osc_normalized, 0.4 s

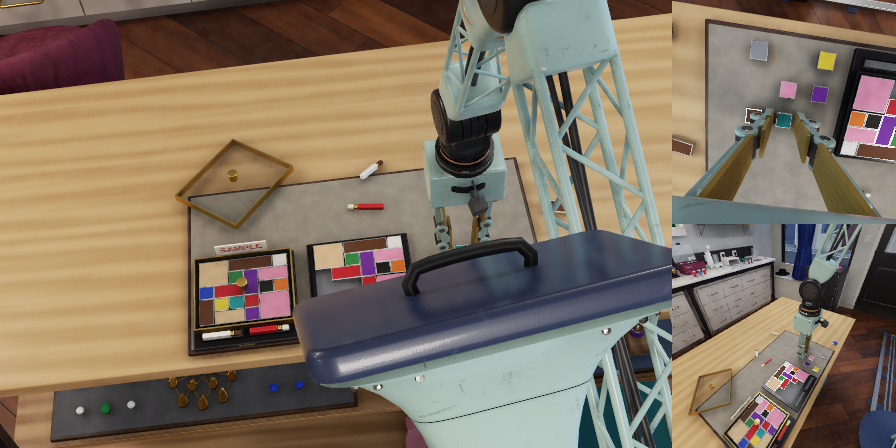R 715 114 842, 0 0 -100, 0 100 0, 36. Base. Camera -291 300 2301, 60 1 -80, -9 -99 -8

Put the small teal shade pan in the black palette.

[0.000, 0.000, -0.002, 0.000, -0.006, 0.000, 0.74, 0.000, 0.000, 0.000]
